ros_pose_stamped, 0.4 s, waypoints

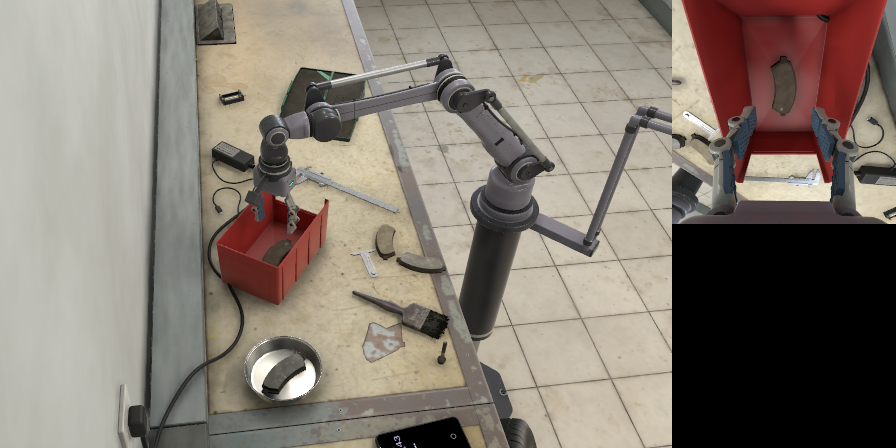R 498 -324 125, 1 0 -100, 16 -99 0, 66. Camera 1392 443 1247, -60 -41 -69, -59 81 4
pose: {position: {x: 0.4980, y: -0.3242, z: 0.1246}, orientation: {x: 0.997, y: 0.079, z: 0.005, w: 0.000}}
gripper: {position: 0.0663}

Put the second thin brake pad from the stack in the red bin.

pose: {position: {x: 0.4979, y: -0.3242, z: 0.2026}, orientation: {x: 0.997, y: 0.083, z: 0.002, w: -0.003}}
gripper: {position: 0.1044}
